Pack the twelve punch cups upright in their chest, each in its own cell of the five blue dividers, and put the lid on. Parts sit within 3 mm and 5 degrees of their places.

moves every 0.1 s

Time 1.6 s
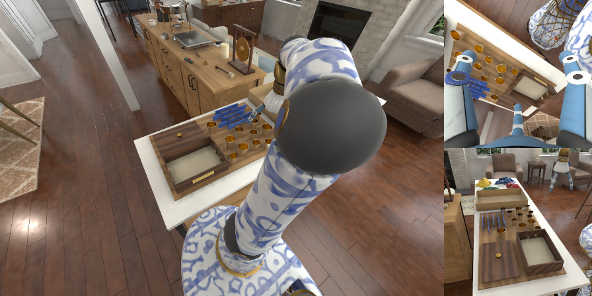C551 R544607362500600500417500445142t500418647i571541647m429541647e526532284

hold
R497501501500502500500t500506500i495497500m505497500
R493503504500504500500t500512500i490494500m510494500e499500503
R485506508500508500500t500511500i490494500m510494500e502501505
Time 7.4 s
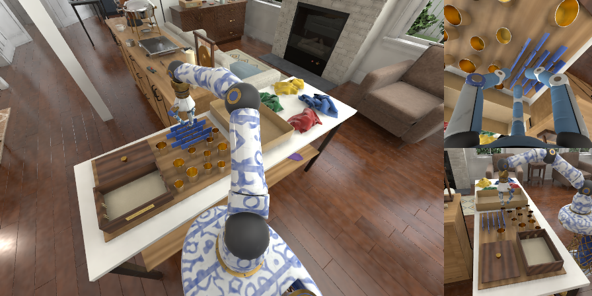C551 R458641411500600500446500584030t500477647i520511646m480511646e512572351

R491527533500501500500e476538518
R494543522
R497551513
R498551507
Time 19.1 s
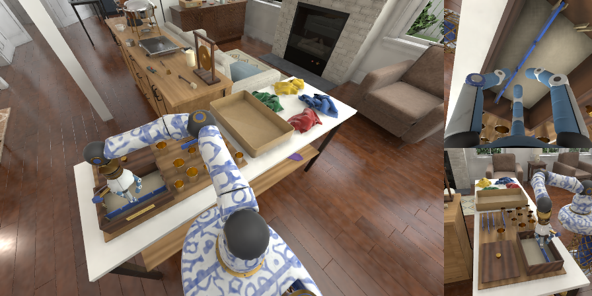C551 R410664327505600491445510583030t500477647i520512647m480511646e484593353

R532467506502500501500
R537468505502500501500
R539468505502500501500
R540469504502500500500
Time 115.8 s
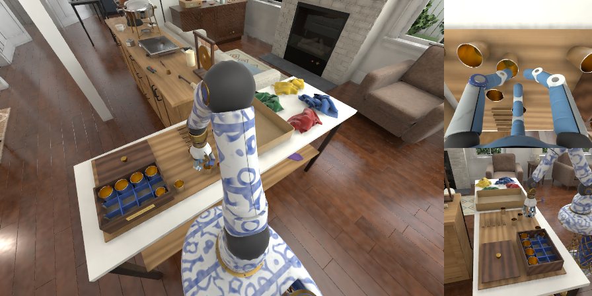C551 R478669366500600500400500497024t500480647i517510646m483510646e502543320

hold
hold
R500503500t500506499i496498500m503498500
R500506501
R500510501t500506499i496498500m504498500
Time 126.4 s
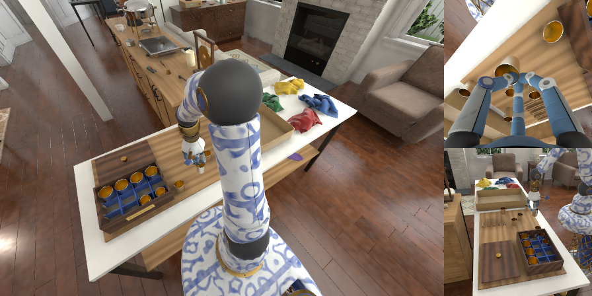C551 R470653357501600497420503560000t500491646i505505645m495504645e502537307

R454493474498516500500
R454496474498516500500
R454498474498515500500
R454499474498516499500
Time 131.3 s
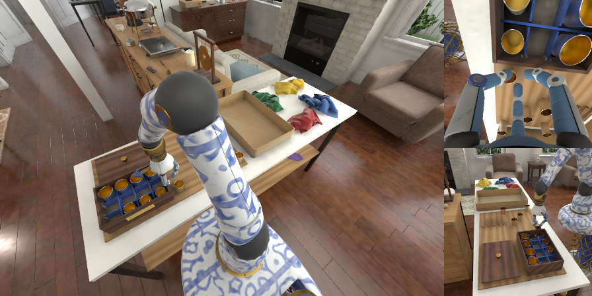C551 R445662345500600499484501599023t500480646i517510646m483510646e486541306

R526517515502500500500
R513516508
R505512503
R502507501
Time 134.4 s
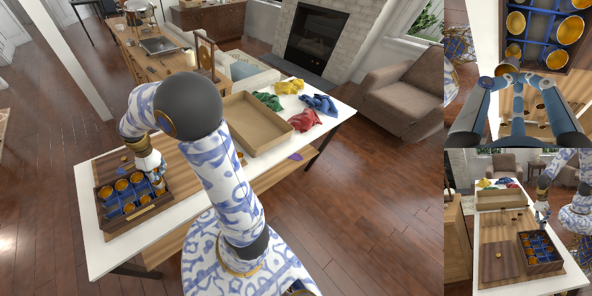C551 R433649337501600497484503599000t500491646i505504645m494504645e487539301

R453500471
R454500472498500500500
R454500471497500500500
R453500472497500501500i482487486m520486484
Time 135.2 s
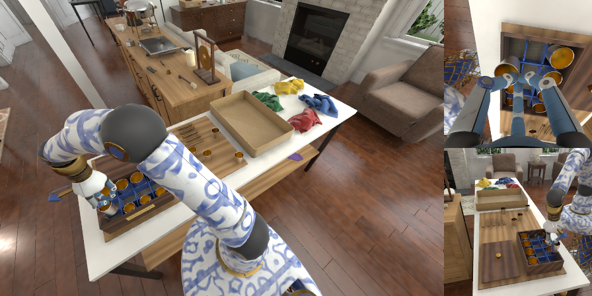C551 R394650314503599490484510598000t500491646i505503645m494504645e463552300

R489506494
R497504498
R500502500
Rm519485484
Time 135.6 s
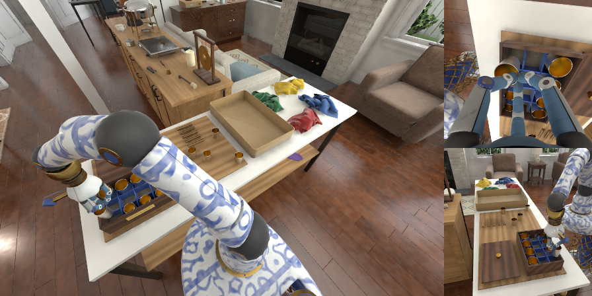C551 R391652312502599490484510598000t500491646i505503645m494504645e461554300

R500500500
hold
hold
R500507500
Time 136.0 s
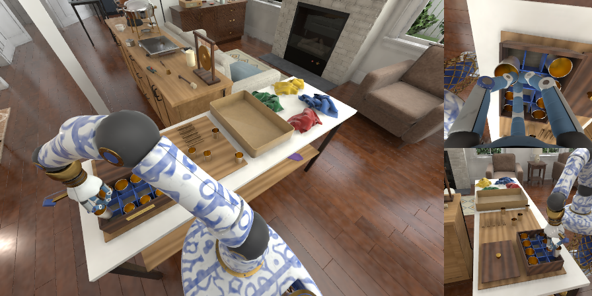C551 R391653312502599490484510598000t500491646i505503645m494504645e461554300

R500516500501500501500
R500528500t500519488i483487486
R500536500e489514508
R500533501
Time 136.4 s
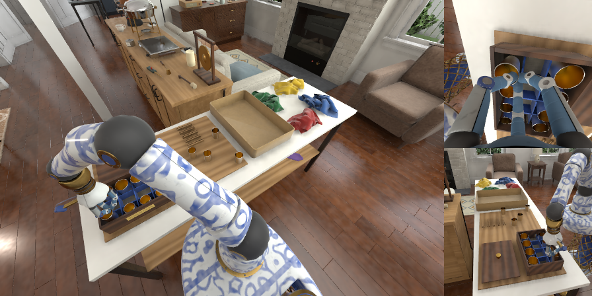C551 R391666312502600491484509598000t500491646i505503645m494504645e457558302

R501525500
R501515500
R500507500
hold
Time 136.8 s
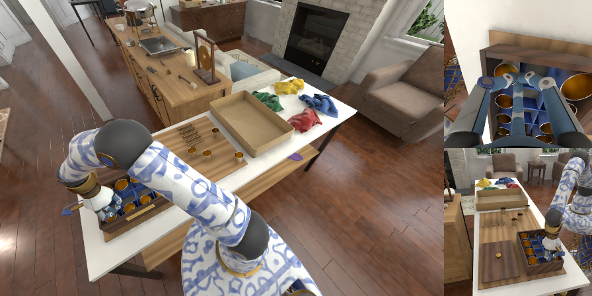C551 R391672312501600491484509598000t500491646i505503645m494504645e455562303

R500500500
hold
Ri484486487m518485485
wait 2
Rt500510495i491493494m510492493
R501500501t500501500i499500500m501500500
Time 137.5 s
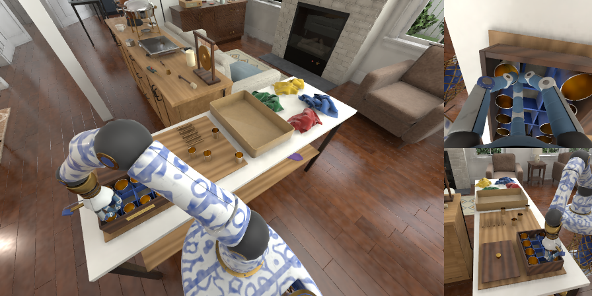C551 R391672312501600491484509598000t500491646i505503645m494504645e454562303

Rt500499500i501500500m499500500
Rt500499499i501501499m499500499
Rt500498499i502500499m499500499
R500498500500499500500t500498499i502501499m498501499
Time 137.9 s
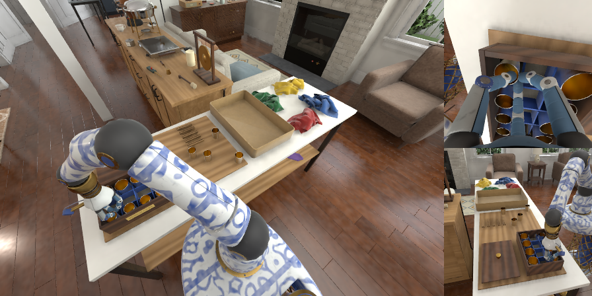C551 R391672312501600491484509598004t500488646i507505645m492505646e454562303

R500492500t500492500i510505501m492504501
R502485501m492505501
R513481507500496500500t500495501m493504501
R526480515500491501500
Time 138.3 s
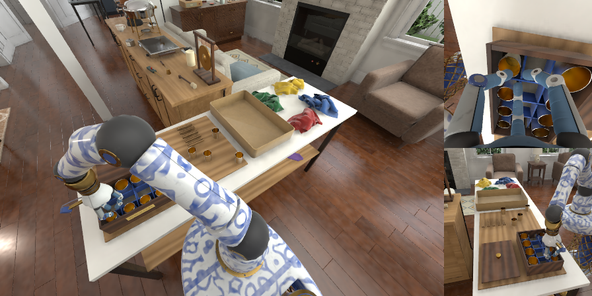C551 R394667314501600491480509598021t500481646i516509646m485509646e458558304

R538486521501488501500
R545492525501486501500
R546496526501485501500
R547497527501484501500
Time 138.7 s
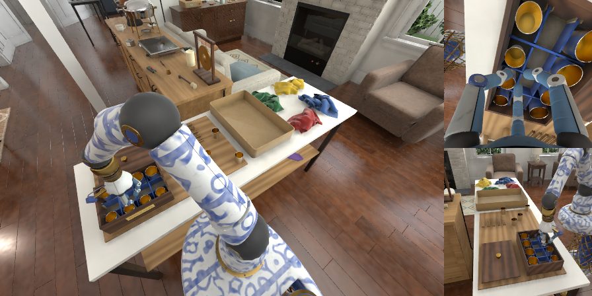C551 R412662324500600493461507592023t500480647i517510646m483510646e471549307

R547498527501484500500
R548498528501484500500
R548499527501485500500
R547499526501485500500
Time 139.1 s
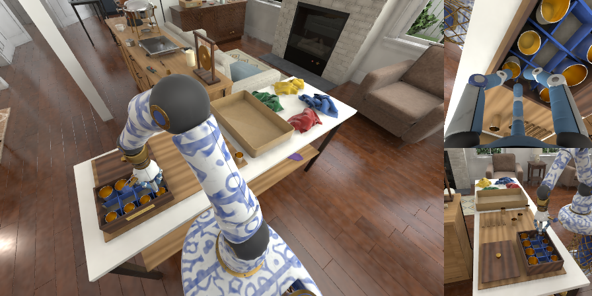C551 R433662336500600494440505580023t500480647i517510646m483510646e484543310

R546499527501484500500
R548499528501484500500
R548499527501485500500
R547500526501485500500
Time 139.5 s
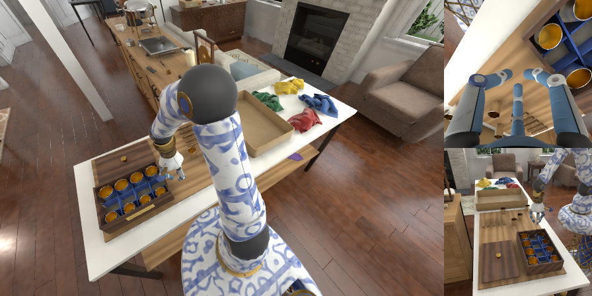C551 R454661347500600495423503563023t500480647i517510646m483510646e495540311

R547500527501484500500
R547501527501484500500
R547501527501484500500
R547501527501484500500
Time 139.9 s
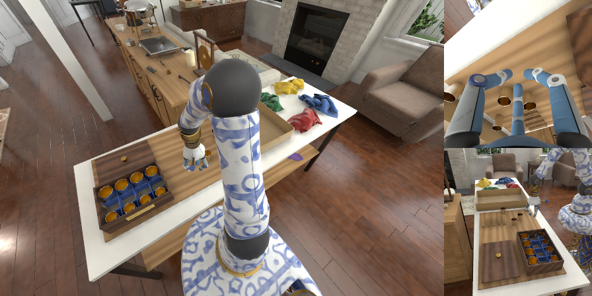C551 R475662359500600496410502543023t500480647i517510646m483510646e505540314

R547501527502484500500
R547502527502484500500
R547503527501485500500
R547504527501485499500e524507514
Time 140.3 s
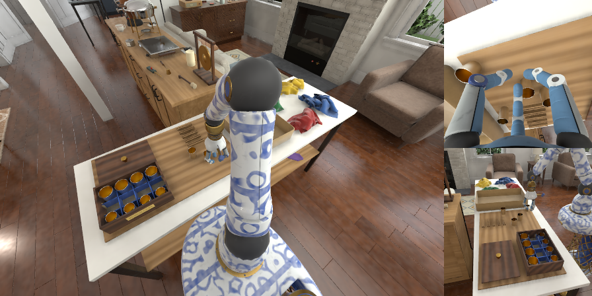C551 R496663371499600498402500521023t500480647i517510646m483510646e514541319

R546506526502485499500
R543508524502486500500
R533509519501489500500
R522509513501492499500
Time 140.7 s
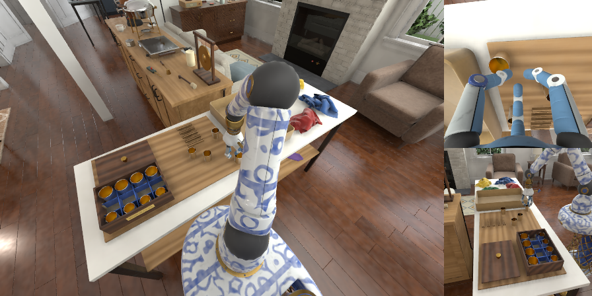C551 R514666381499600499400499500023t500480647i517510646m483510646e524546325

R511507506501496499500
R504505502
hold
R499501500
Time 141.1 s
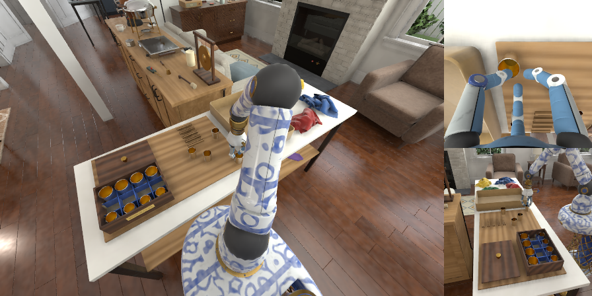C551 R517669383500600500400500497023t500480647i517510646m483510646e525548327

hold
hold
hold
R500502499t500505500i497498500m504498500
R499506499
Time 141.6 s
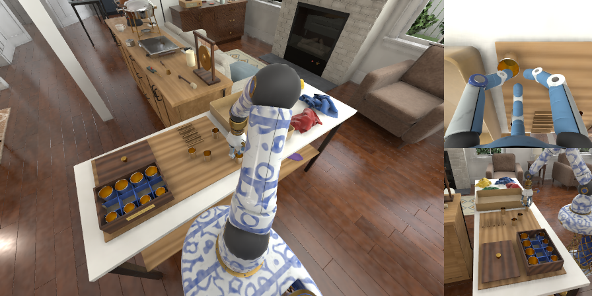C551 R517669383500600500400500497022t500481647i517510646m484510646e525548327

R499510499t500505500i496498500m504498500
R499512499t500505500i496498500m504497500
R499509499t500505500i496498500m504497500
R500505500t500505500i496498500m504497500
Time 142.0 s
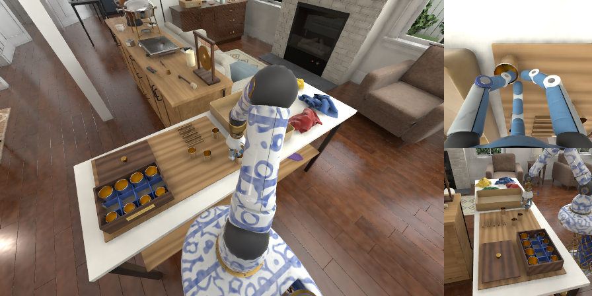C551 R516674382500600500400500497010t500488647i512507646m488506647e525550330

Rt500505500i496498500m505498500
Rt500500499i496498500m501500500
Rt500499499i498499500
Rt500509496i492495495m509493494
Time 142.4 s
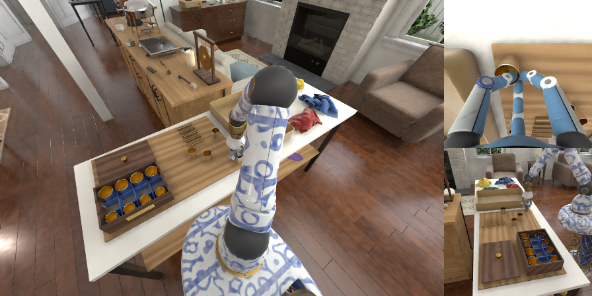C551 R517674382500600500400500497006t500489647i509506647m490506647e525550330

Rt500517492i484490489m518489488
R500498500
R499491500i487490490m513490491
R498483499500499500500i487489490
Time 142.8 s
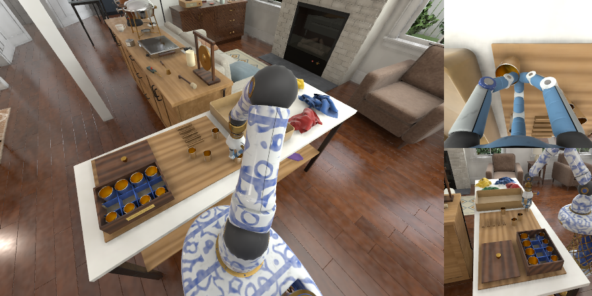C551 R516673382500600500400500497000t500492646i507506646m495505645e525549329

R491472496500498500500m511489491
R482465492500496500500t500515492i486489490m512489491
R470467486501494499500t500517490i484488487m514487489
R461472482501492499500t500519488i482486485m516486487
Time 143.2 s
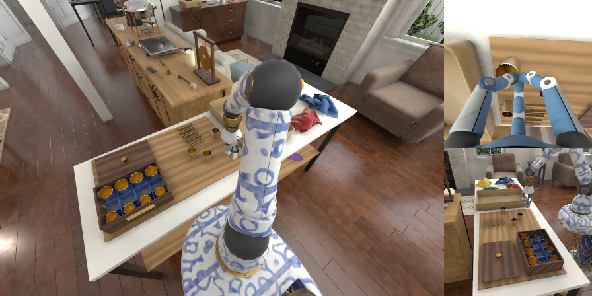C551 R508659379501600501400501491000t500492647i507505645m495505645e521542319

R455479480500491499500t500520488i481486485m517486486
R453486479500491499500
R452491479500491499500i482485485m517485486
R452494478500490499500
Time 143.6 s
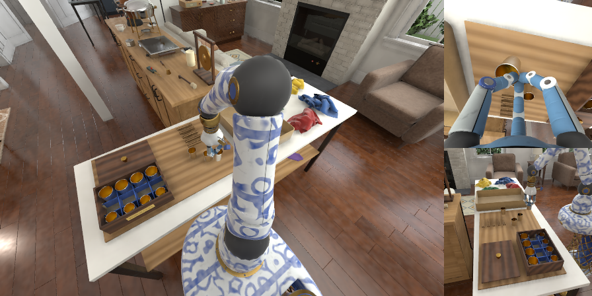C551 R488653370503600502403503477000t500492646i507505645m495505645e513538312

R452496479500490499500
R452497479500490499500
R451499478500490499500t500519488m516485487
R451500478500491499500
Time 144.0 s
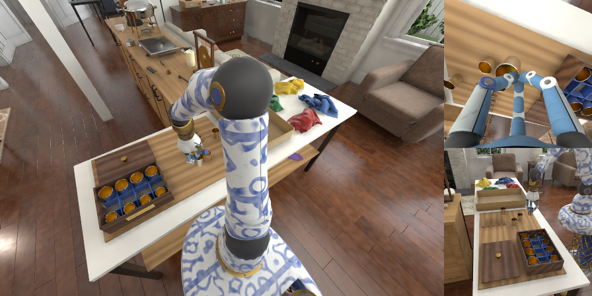C551 R467651361505600504407506463000t500492646i507505645m495505645e506538311

R451500479500491499500
R452500478500490499500
R451500478501490499500
R452500478501490499500t500520488i482484485m515484487
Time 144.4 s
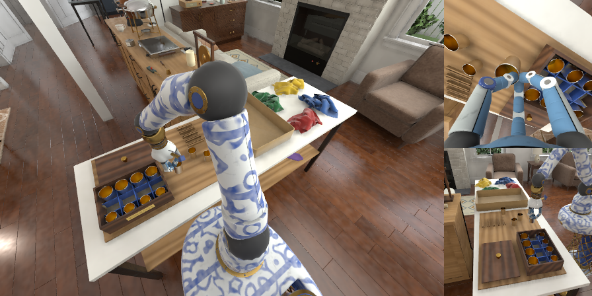C551 R445651351507600505414509449000t500492646i507505645m495505645e496541313

R453501479500491499500
R456501481500491499500
R465501485500493499500
R476501489500495500500
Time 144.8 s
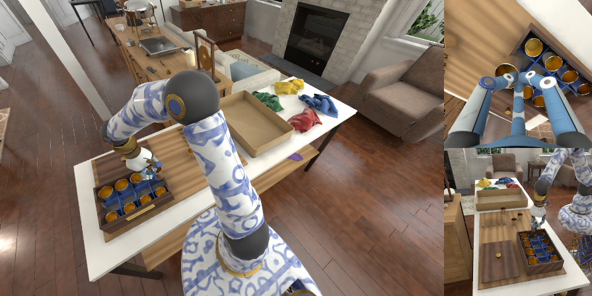C551 R426652343509599506422511439000t500492647i507504645m495504645e485546316

R487500494
R494500497500499500500t501520487i483484485m514484487
R498500499
hold
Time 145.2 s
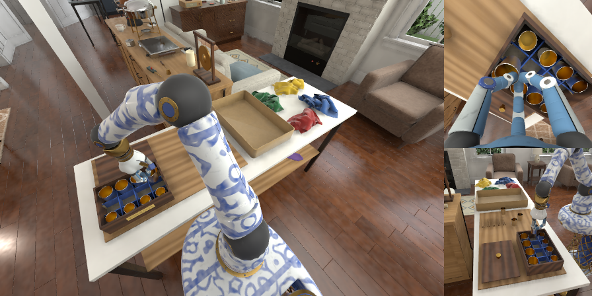C551 R422652341509599507423511437000t500492647i507504645m495504645e483547317

hold
Rm513484488
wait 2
R501507499501500500500
R501516498502500500500
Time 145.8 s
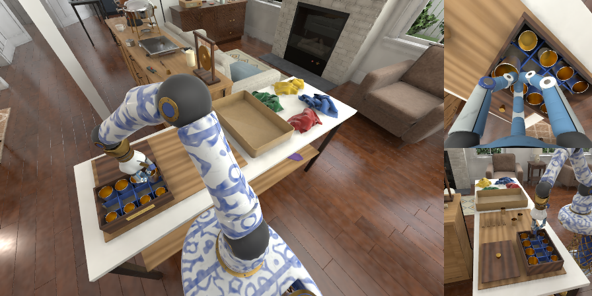C551 R422654341508599507423511437000t500491647i507504645m495504645e482547317

R501528498e491510509
R501536500t501521487i484484486m512484489
R500533501
R500525500
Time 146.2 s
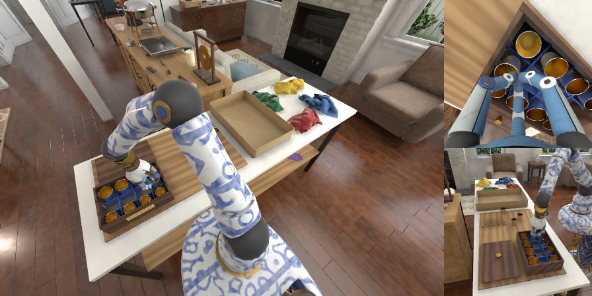C551 R423667341509599508423512437000t500491647i507504645m495504645e478553321

R500515499
R501507500
R501502500
Rt501521486m511484489
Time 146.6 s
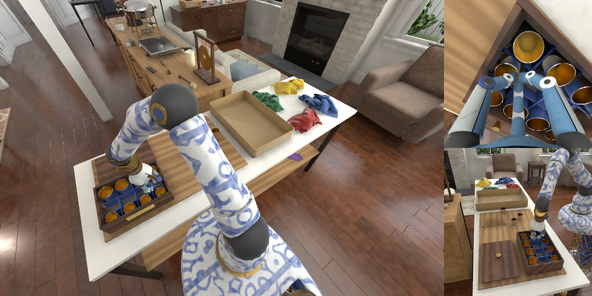C551 R423672341508599508423512437000t500491647i507504645m495504645e476555322

hold
hold
R499500500t500511494i492492494m506493496
Rt500500501i500500501m501500500
Rt500499500i501500500m499501500
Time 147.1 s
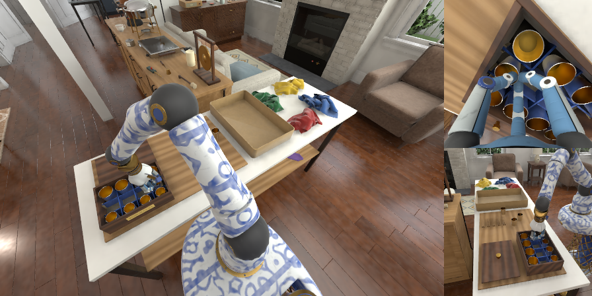C551 R422672341508599508423512437001t500490647i508504646m495504646e476555322

Rt500499499i501501499m499501499
Rt500499499i501501499m498501499
R500499500t500498500i502501500m497501500
R500492499t500492500i508504501m490504501
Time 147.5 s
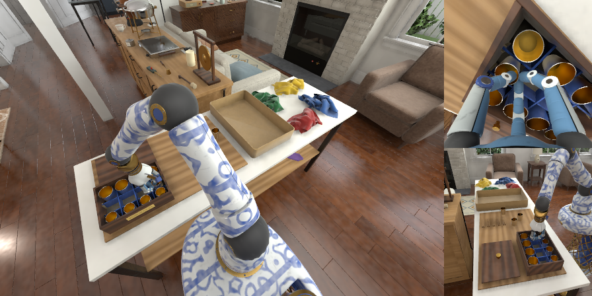C551 R422672341508599508423512437006t500488647i509506645m492506645e476555322

R502484501t500492500
R510476507m493503501
R519472515499500500500
R531478524498500501500
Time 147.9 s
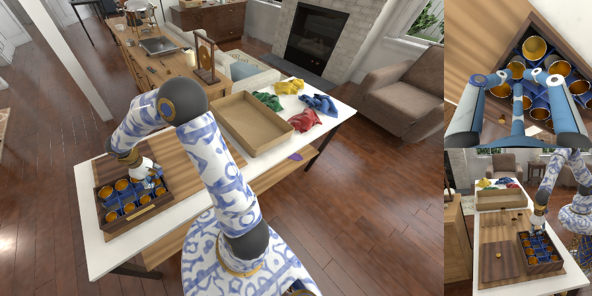C551 R427662344508599508423511437022t500480647i516509646m484510646e482550320

R539488531498500502500
R543495534498500502500
R543498534498500501500
R543499534498500501500
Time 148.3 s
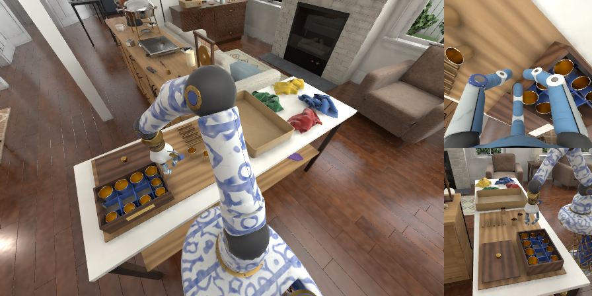C551 R445659358505600505423507436023t500480647i517510646m483510646e496546322

R544500534498500502500
R544502534499500502500
R543505533499500501500
R540509532498500501500
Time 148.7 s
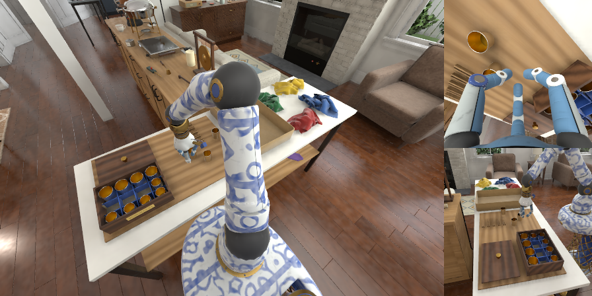C551 R464660373502600502423503436023t500480647i517510646m483510646e507546326

R537513530498500502500
R528516522
R517517513
R507513505
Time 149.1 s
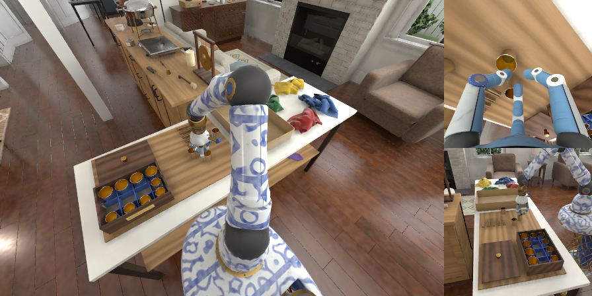C551 R476667382500600500423500436023t500480647i517510646m483510646e513551333

R502507501
R500502500
hold
hold
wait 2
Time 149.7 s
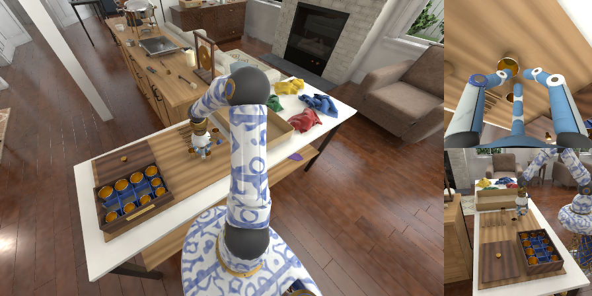C551 R477669383500600500423500436023t500480647i517510646m483510646e513552334

R501506499t500506500i496498500m504498500
R501511499
R500512500t500506500i496498500m504498500
R500511500t500506500i496498500m504497500
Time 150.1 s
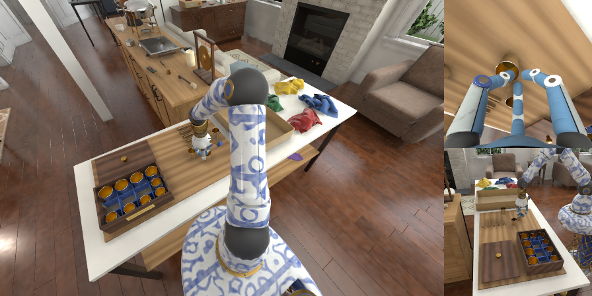C551 R477673383500600500423500436014t500486647i513508646m487508646e513554336

R500506500t500506500i496498500m504497500
Rt500506500i496498500m504497500
Rt500506500i496497500m504498500
Rt500500499i496497500m500500499
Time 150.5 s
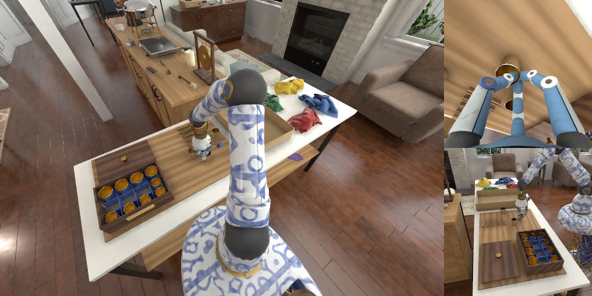C551 R477674383500600500423500436005t500492648i510506647m490506647e512555336

Rt500508496i492495495m509494495
Rt500515491i484490488m517489488
Rt500521487i478487482m522486483
R500498500i480487484m519486485
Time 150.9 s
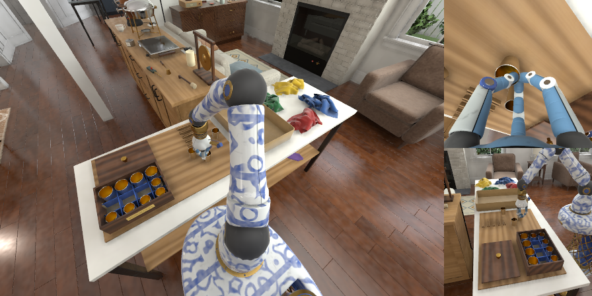C551 R477674383500600500423500436000t500493646i506505645m494505645e512555336

R500492500m518486486
R499485499
R494473495i481486485m517486486
R487465490
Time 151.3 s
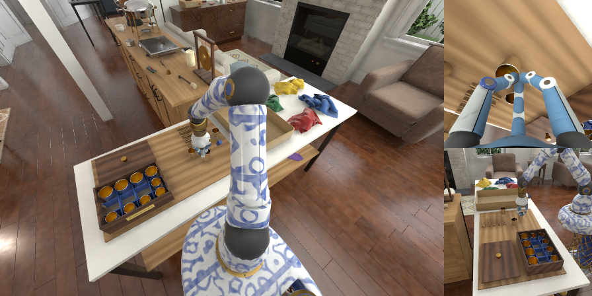C551 R476667382500600500423500436000t500493646i506505645m494505645e513551333

R478465483500500499500
R469471477501500499500
R463478473501500499500e487490484
R461485471m516485486
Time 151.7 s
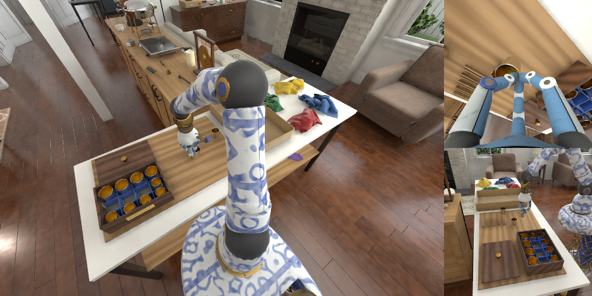C551 R463654373502600502423503436000t500493646i506505645m494505645e508545324

R460491470500500498500
R459494470501500498500
R459496469
R460498469501500499500i482485485m516484487
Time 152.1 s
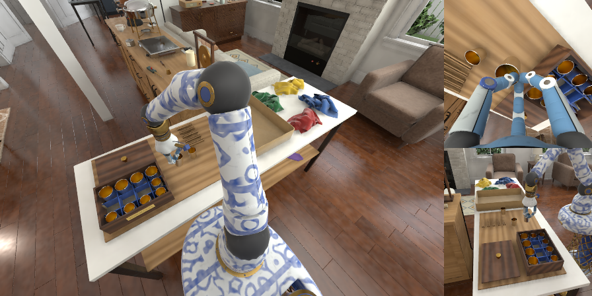C551 R446651359504600503423505436000t500493646i506505645m494505645e499544320

R459499469
R458500470501500499500
R459501470501500499500
R460500470m514484487
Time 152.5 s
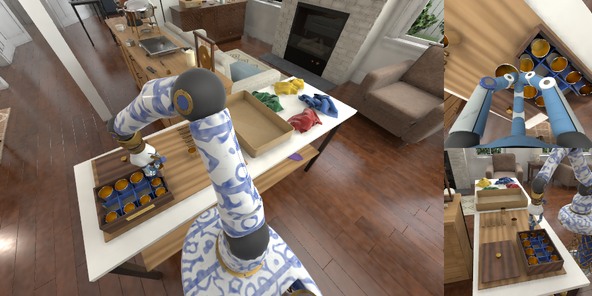C551 R427652346507600505423508437000t500493647i506504645m496505645e488546318

R461500470501500499500
R464501472
R472501479i484485486m512483488
R481501486500499500500
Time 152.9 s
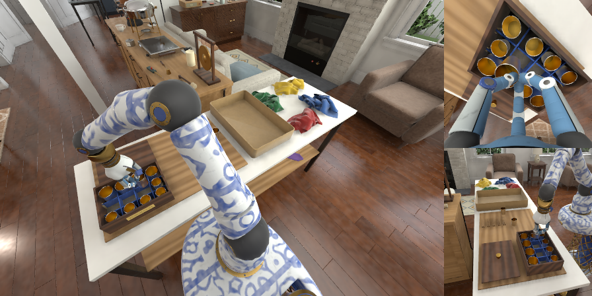C551 R412652335508599506423510437000t500492647i505504645m495505645e477551317

R490501493
R495501497500500500500
R498500499
hold
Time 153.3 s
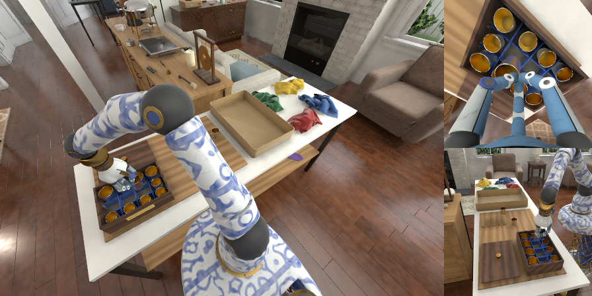C551 R409653332508599506424511436000t500492647i505504645m495504645e474552317

hold
hold
Rt501521487m511483489
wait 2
R501507499501500500500i485485487m510482489
R501516499502500500500
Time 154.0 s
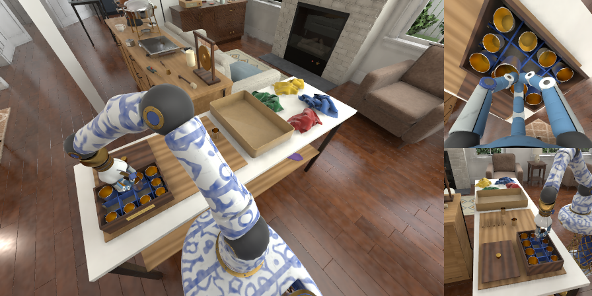C551 R409654332508599507424511436000t500492647i505504645m495504645e474552317

R500528499
R500536500
R501533500
R501525500
